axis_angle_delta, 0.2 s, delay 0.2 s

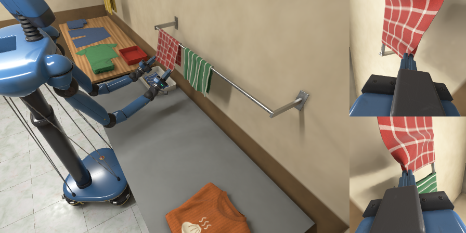R 722 -110 371, 81 13 57, -56 -8 82, 3. L 718 113 372, 81 -14 57, 56 -10 -82, 2. Base. Camera 144 -1202 1133, 35 62 -70, 87 -50 -1

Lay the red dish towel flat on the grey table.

right position: -0.4 -0.5 0.2; rotation: 0.88 -0.45 0.15 0.3; gripper: 0.0
left position: -0.4 -0.5 0.3; rotation: 0.90 -0.41 0.13 0.3; gripper: 0.0
base: -4.6 -5.8 -0.1
